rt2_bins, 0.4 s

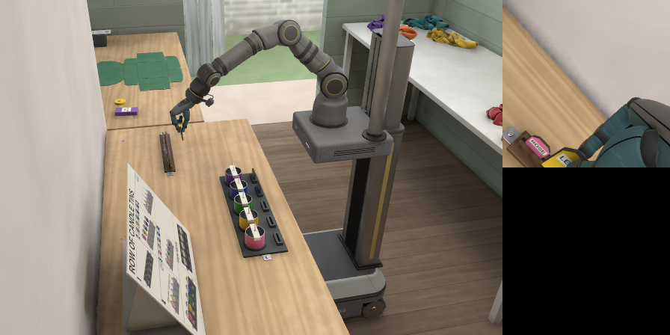R 636 73 144, 0 0 -100, 100 0 0, 0, tips 13 34 105, 14 46 106, 6 37 56. Base. Camera 745 1657 971, -19 -83 -53, -98 22 1

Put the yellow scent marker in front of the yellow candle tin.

0 91 196 128 128 128 128 255 128 128 128 128 128 128 128 128 128 128 128 128
